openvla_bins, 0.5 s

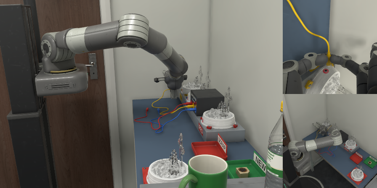R 168 -29 1575, 1 38 93, -7 -92 38, 3, tips 0 -16 157, 30 107 171, 0 10 159, -30 98 175. Camera 1303, -4 -96 -28

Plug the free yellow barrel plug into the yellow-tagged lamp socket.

134 133 130 129 129 129 0 128 128 128 128 128 128 128 128 128 128 128 128
